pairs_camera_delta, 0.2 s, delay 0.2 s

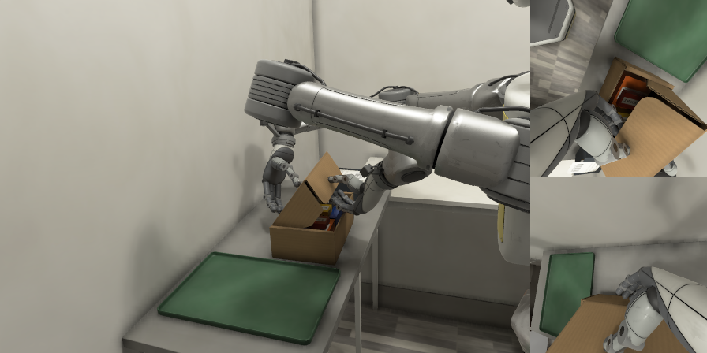R 50 48 1157, 31 68 -67, -50 71 49, 79, tips 11 4 134, 25 98 136, 6 98 135, -12 99 131. L 167 33 1100, -63 -20 75, -10 -94 -34, 22, tips 15 -26 135, 25 -63 135, 7 -65 135, -11 -68 131. Base. Camera 565, -9 -94 -34

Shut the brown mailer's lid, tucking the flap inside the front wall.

R: position x=+5 y=+2 z=+1 rotation rx=+2.3 ry=-2.2 rz=+5.8 grip=+1 thumb thumb_x=+0 thumb_y=+0 thumb_z=+0 index index_x=+0 index_y=+0 index_z=+0 middle middle_x=+0 middle_y=-1 middle_z=+0 ring ring_x=+0 ring_y=+0 ring_z=+0 | L: position x=+15 y=+14 z=-1 rotation rx=-8.8 ry=+9.0 rz=-22.0 grip=+29 thumb thumb_x=-1 thumb_y=+14 thumb_z=-2 index index_x=+0 index_y=-20 index_z=+0 middle middle_x=+0 middle_y=-18 middle_z=+0 ring ring_x=-1 ring_y=-16 ring_z=+0 | base forward=+0 left=+0 turn_left=+0.0
